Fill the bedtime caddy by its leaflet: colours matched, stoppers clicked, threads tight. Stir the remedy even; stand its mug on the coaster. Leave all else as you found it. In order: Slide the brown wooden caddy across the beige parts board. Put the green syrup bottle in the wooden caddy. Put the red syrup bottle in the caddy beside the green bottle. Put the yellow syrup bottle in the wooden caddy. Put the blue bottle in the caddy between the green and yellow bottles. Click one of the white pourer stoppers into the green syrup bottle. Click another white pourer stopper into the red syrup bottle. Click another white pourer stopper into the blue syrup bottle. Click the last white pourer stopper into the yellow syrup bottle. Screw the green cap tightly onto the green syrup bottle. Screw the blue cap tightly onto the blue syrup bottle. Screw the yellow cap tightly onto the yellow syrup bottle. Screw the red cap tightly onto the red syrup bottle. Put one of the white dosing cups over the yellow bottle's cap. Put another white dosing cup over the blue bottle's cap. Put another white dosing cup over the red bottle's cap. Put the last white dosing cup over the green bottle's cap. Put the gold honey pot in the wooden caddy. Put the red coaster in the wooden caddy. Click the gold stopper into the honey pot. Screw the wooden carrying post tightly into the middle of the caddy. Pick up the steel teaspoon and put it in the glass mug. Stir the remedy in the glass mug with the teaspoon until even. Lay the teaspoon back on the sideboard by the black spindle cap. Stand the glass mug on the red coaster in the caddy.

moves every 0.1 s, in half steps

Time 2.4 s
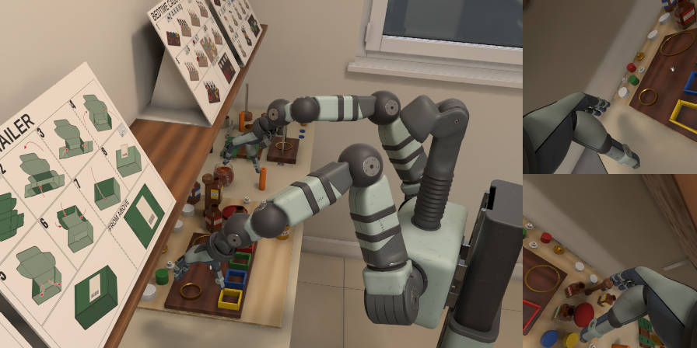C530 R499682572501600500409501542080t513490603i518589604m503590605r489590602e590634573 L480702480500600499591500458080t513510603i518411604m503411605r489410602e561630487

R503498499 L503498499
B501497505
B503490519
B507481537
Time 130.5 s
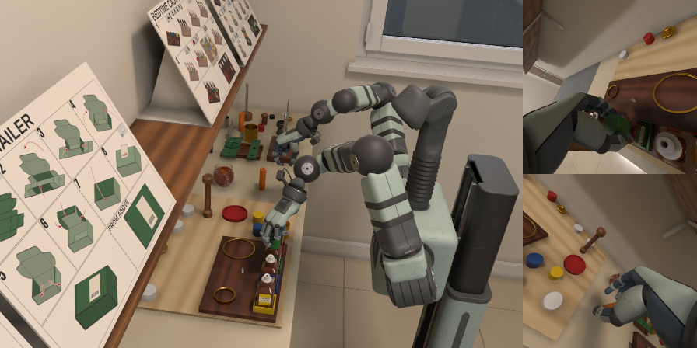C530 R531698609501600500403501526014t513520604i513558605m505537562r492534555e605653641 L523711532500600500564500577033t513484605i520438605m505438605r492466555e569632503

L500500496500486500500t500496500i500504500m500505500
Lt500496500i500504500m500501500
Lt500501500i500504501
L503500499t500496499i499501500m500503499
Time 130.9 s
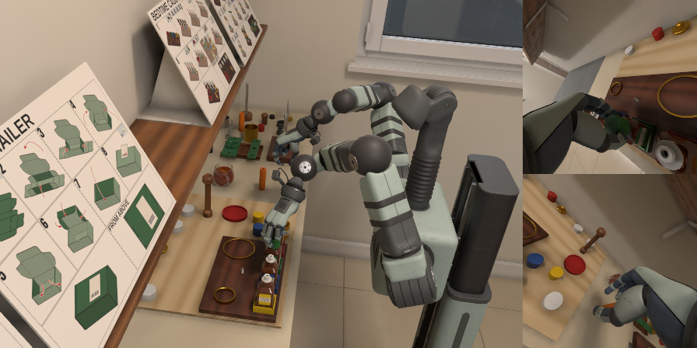C530 R531698608501600500403501526014t513520604i513558605m505537562r492534555e605653641 L523712532500600500559500581030t512483605i520441606m505440606r492466555e569633504

Lt501489498i499503499m500507498r500500498
Lt501486497i499504498m500508498
Li499505499r500500497
Li499506499m500508498
L501500498500502500500t501487497r500500498
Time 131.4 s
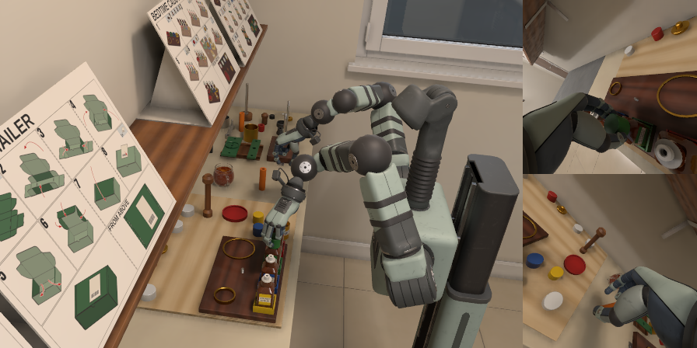C530 R531698608501600500403501526014t513520604i513558605m505537562r492534555e605653641 L523712532500600500559500581027t513481604i520441605m505441606r492466552e569633505

L501500498500512500500m500509497r500500498
L501500498501528498500i500507498r500500498
L501500498503550499500t501486497r500500498
L501502498503570499500r500500498
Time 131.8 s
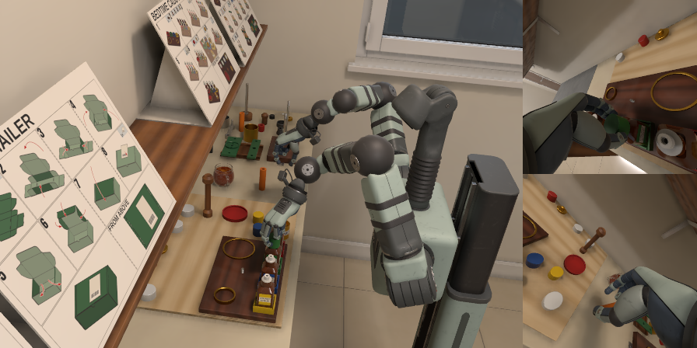C530 R531698609501600500403501526014t513520604i513558605m505537562r492534555e605653641 L523712532501600500575499566027t513481604i520442605m505441605r492466550e569631499

L503502499503588499500t500485496r500499498e482484413
L502502501502600501500e465494391
L501502498502606501500t501483495i498507498m500509497r500499499
L503500499502606501500t501482495
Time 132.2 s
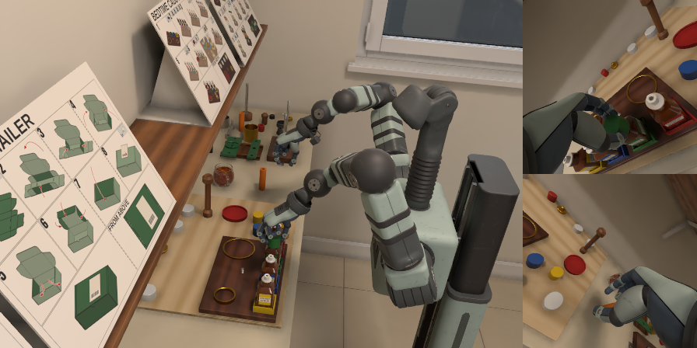C530 R531698608501600500403501526014t513520604i513558605m505537562r492534555e605653641 L523712532501600500600499500026t513481604i520442605m505442605r492465548e564629476

L503500499502606501500r500499499
L503500499500608500500e452556373
L504502498500608500500
L502500497502608501500
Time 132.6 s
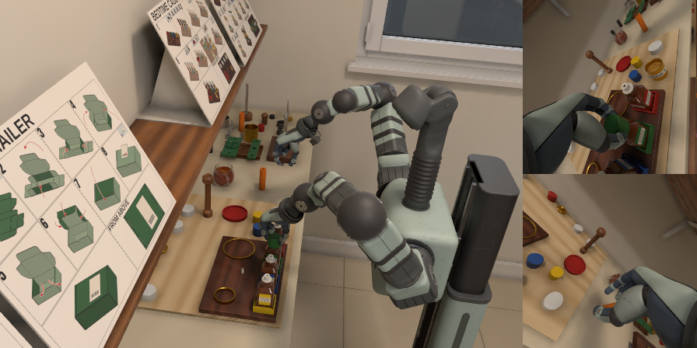C530 R531698608501600500403501526014t513520604i513558605m505537562r492534555e605653641 L523711532501600500569499428026t513481604i519442605m506441605r492464547e556639450

L502500497502606501500
L503500499502610501500
L503500499501608503500
L501500498501606503500
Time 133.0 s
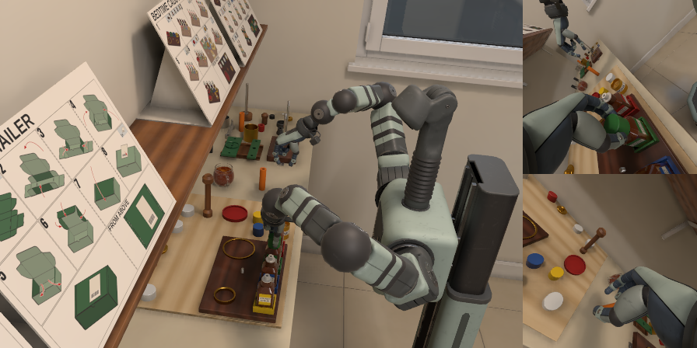C530 R531698608501600500403501526014t513520604i513558605m505537562r492534555e605653641 L523712532501600499496500400026t513481604i519442605m506441605r492464547e549648444

L501500498499606502500
L503502499500604500500
L503500499500592500500
L503500499500574500500t500487497i500506499m499507498
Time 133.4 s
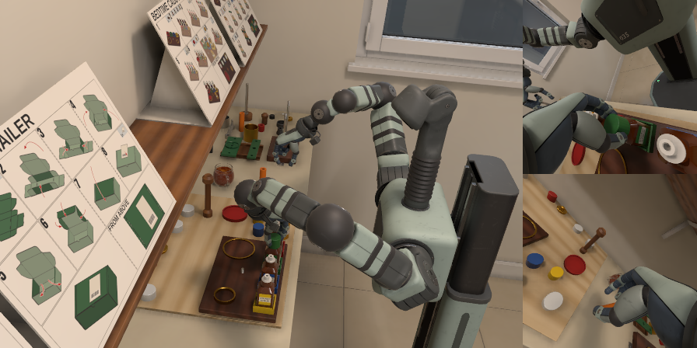C530 R531698608501600500403501526014t513520604i513558605m505537562r492534555e605653641 L523712532500600499428500430026t513481604i519442605m506441605r492464547e544647458

L503500499500552500500t500496499i500502499m500502499
L504500498500532500500t500501500i500499500m500499500
hold
Li500499500m500499500
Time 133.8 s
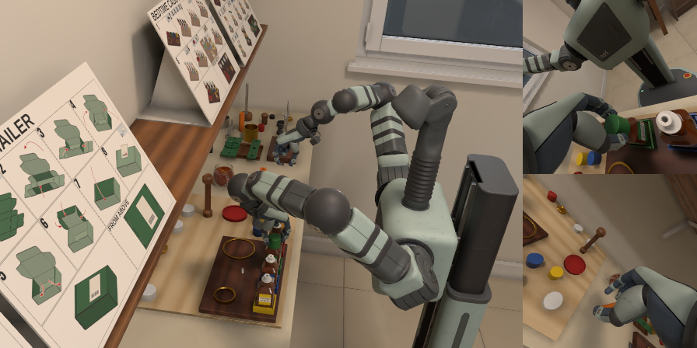C530 R531698609501600500403501526014t513520604i513558605m505537562r492534555e605653641 L523712532500600499412500452030t513483604i520441605m505440605r492464547e543645467

L501500498500488500500t499500500i500499500m500499500
L501498498502472501500t500502500i500497500m500497500
L501498498502452501500t500506500i500493500m500493500r500501502
L503496499501432498500t500507500r500501504
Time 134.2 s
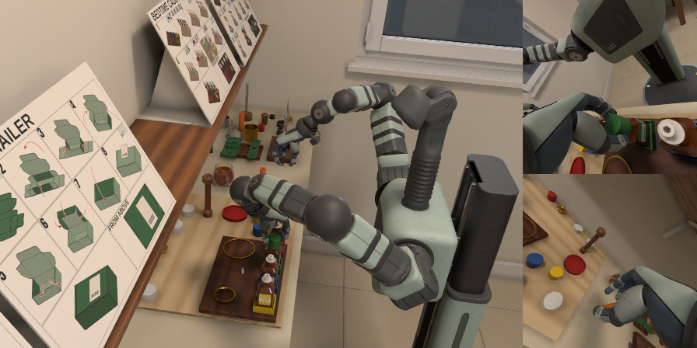C530 R531698609501600500403501526014t513520604i513558605m505537562r492534555e605653641 L523712532500600500424500435036t513486604i520437605m505437605r492464547e544646460

L503498499501412498500t500504500r500501504
L501498498500398500500t500501500r500501505
L501498498500392500500t500499500r500501504e528506438
L502498501500390500500r500501503
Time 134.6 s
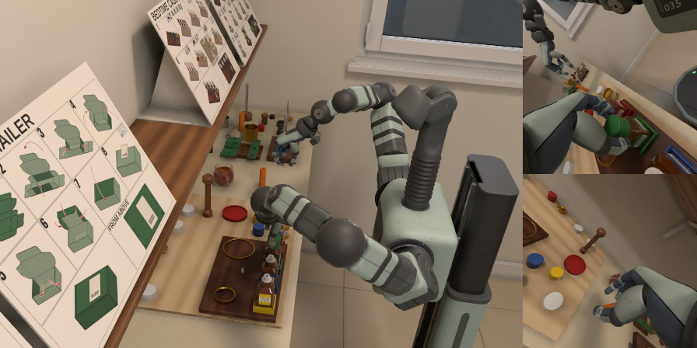C530 R531697608501600500403501526014t513520604i513558605m505537562r492534555e605653641 L523712532500600500497500400043t513489604i520433605m505433605r492466554e550648443

L500498500500392500500r500500502
L500498500500390500500
L502498501500390500500
L502498501500392500500e532440582
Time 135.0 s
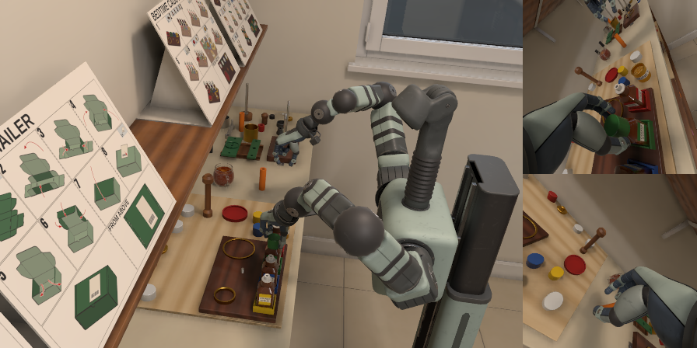C530 R531698608501600500403501526014t513520604i513558605m505537562r492534555e605653641 L523712532500600500563500423043t513489604i520433605m505433605r492466555e556640449

L500500500500392500500
L498500499500390500500
L500498500500392500500
L501500498500394500500t500498500i500501501m500502500e511492621
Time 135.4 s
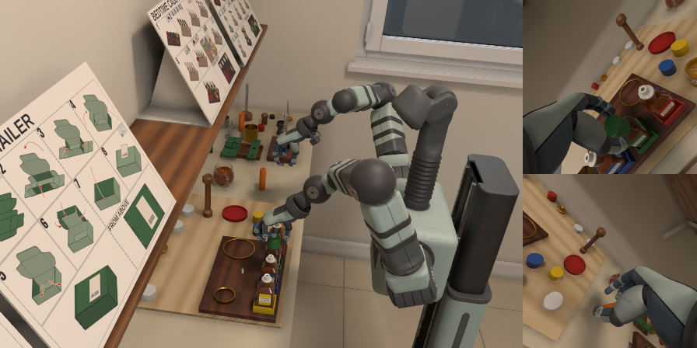C530 R531698608501600500403501526014t513520604i513558605m505537562r492534555e605653641 L523712532500600500600500493043t513489604i520433605m505433605r492466555e565629474

L501500498500410500500t500495500i500504501m500505500
L501502498500428500500t500495500i500505500m500505500
L502500497500450500500t500495500i500506500m500505500
L502498497500470500500t500496500i500506500m500505500e514500534
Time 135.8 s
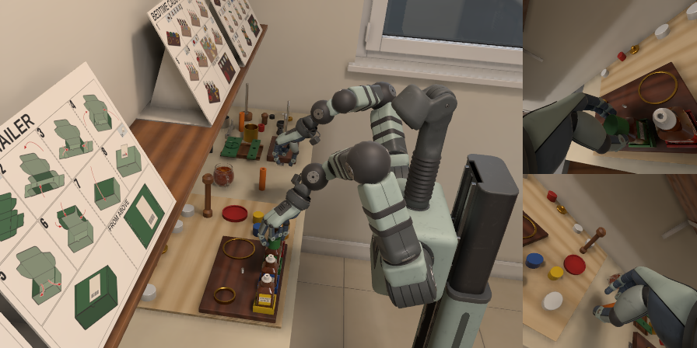C530 R531698609501600500403501526014t513520604i513558605m505537562r492534555e605653641 L523712532500600500588500547033t513484605i520438605m505438605r492466555e565630492

L502498497500486500500t500496500i500505500m500505500
Lt500499500i500506500m500501500
Lt500497499i500502499m500502499
Lt500491498i499504499m500505498r500500499
Lt501484496i499507498m500508497r500500497
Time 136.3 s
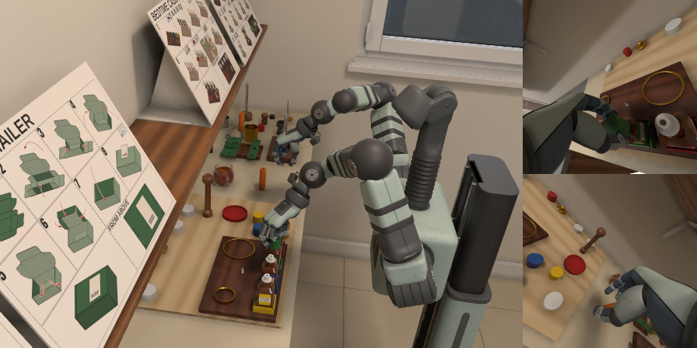C530 R531698608501600500403501526014t513520604i513558605m505537562r492534555e605653641 L523712532500600500585500552028t513482604i520442605m505441605r492466555e567630494

Lt501488497i499506498m500506498
Lm500506498
Lr500500498
L501498498500502500500t501488498i499506499r500500498
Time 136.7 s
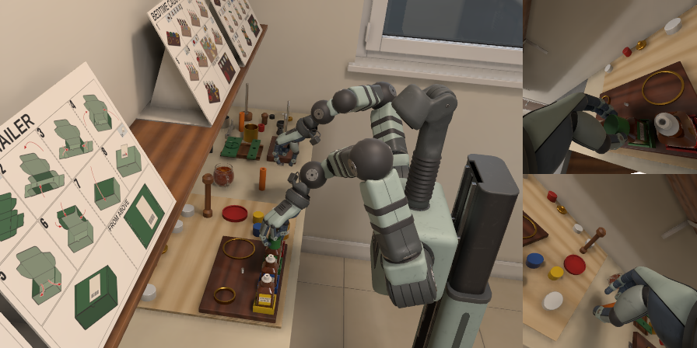C530 R531698608501600500403501526014t513520604i513558605m505537562r492534555e605653641 L523712532500600500585500552027t513482604i520443605m505441605r492466552e567630494

L501498498500512500500
L501500498500528500500r500500498
L501500498500550500500
L503502499501568498500
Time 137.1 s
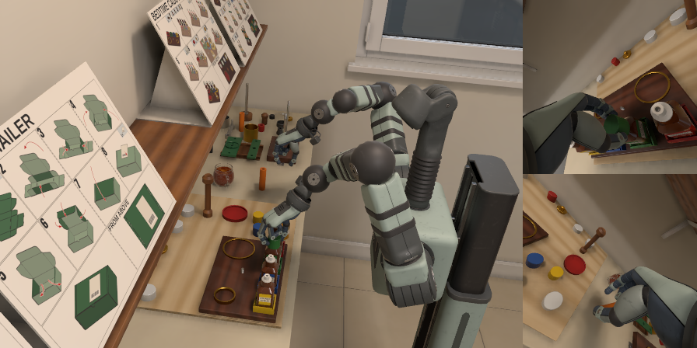C530 R531698609501600500403501526014t513520604i513558605m505537562r492534555e605653641 L523712532500600499596500526027t513481604i520442605m505441605r492466549e567629488

L504502498503584499500i499507498m500507498r500499498
L504500498502594501500t501487497
L505500499500598500500t501485497i499508498m500508498
L504502500500600500500t501484496r500499499
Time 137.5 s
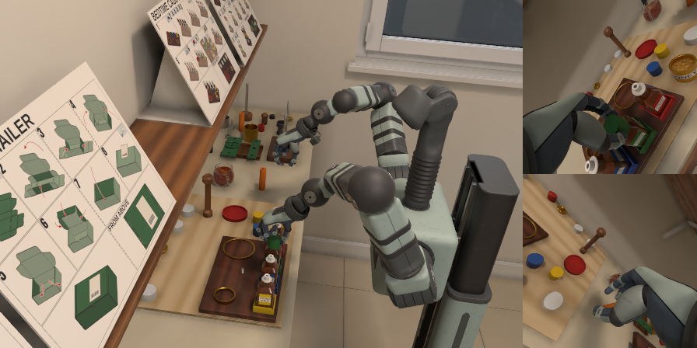C530 R531698608501600500403501526014t513520604i513558605m505537562r492534555e605653641 L523712532500600499591499458027t513481604i520443605m505441605r492465548e562631465

L504500498502598501500t501483496i499509498e456558390
L504500498502600501500m500509497
L502500497500600500500
L502500497499600502500
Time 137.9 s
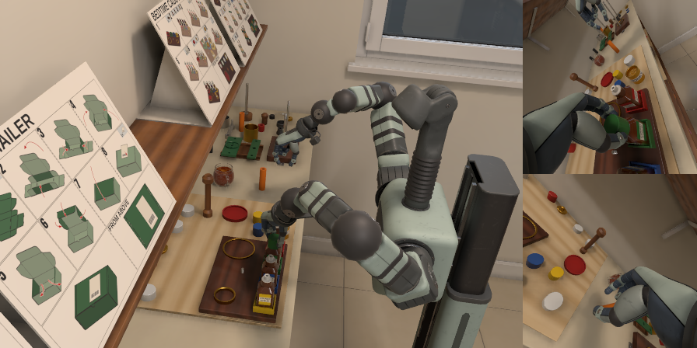C530 R531698608501600500403501526014t513520604i513558605m505537562r492534555e605653641 L523712532500600499538499407026t513481604i520443605m506441605r492464547e554643445

L503500499501598503500
L503500499502596501500
L502500497502586501500
L502500497499572502500t496483496i499507498m500507498
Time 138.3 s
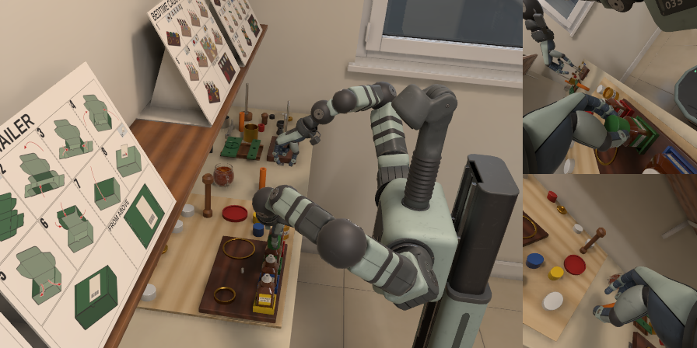C530 R531698608501600500403501526014t513520604i513558605m505537562r492534555e605653641 L523712531499600500472500404025t518481604i520443605m505442605r492464547e548648446

L504500498499552502500
L503500499500532500500t493484495e484506519
L501500498500514500500
hold
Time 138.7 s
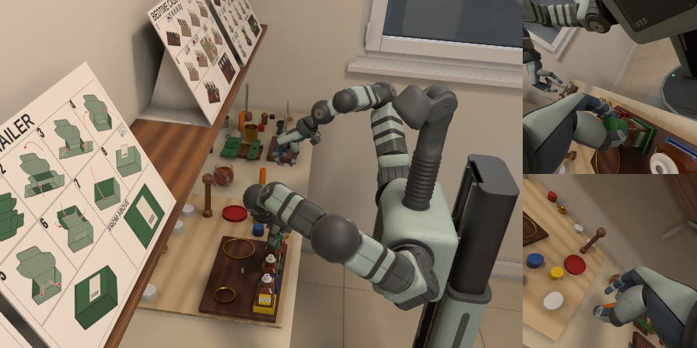C530 R531697608501600500403501526014t513520604i513558605m505537562r492534555e605653641 L524712531499600500453499412023t517479604i519445605m505441605r492464547e545648450

Lt493486496i500505499m500509497
hold
L500500500502498501500t494489497i500504499m500507498
L500500500502488501500t498496499i499501499m500502499
L500500500500478500500t501500500i499499500m500499500
